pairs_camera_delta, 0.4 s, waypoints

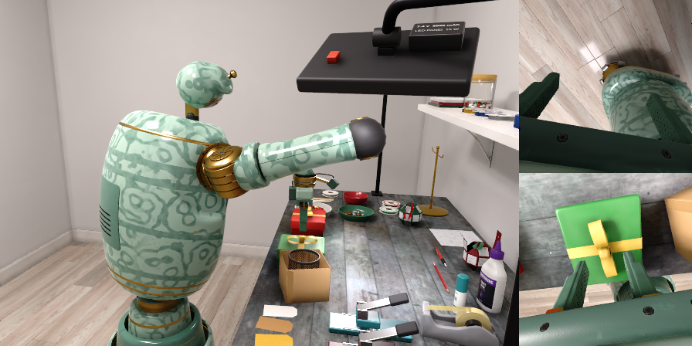R 131 152 1175, -1 97 24, -10 23 -97, 45. L -213 297 1538, -2 97 24, 56 20 -80, 110. Camera 1307, 1 -97 -24

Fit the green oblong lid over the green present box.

R: position x=+24 y=-58 z=-51 rotation rx=-0.2 ry=+0.0 rz=+0.3 | L: position x=+0 y=+0 z=+0
